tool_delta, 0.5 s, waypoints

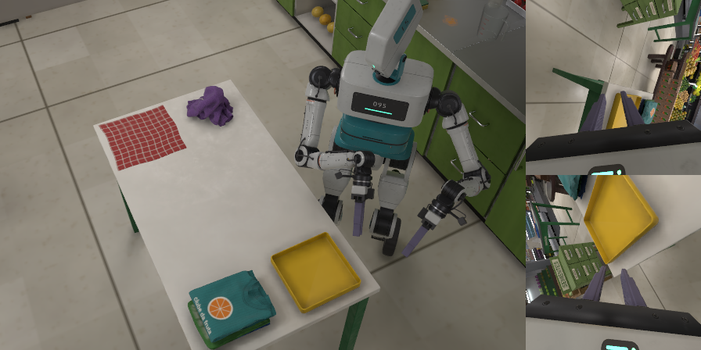R 324 1635 1092, -8 68 -73, 32 71 62, 36. L 485 1635 1011, -55 67 -50, -32 -72 -62, 36. Base. Camera 2557, 0 77 64, 100 1 0

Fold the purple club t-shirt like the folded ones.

R500500500500500500500 L500500500500500500500 B474504320
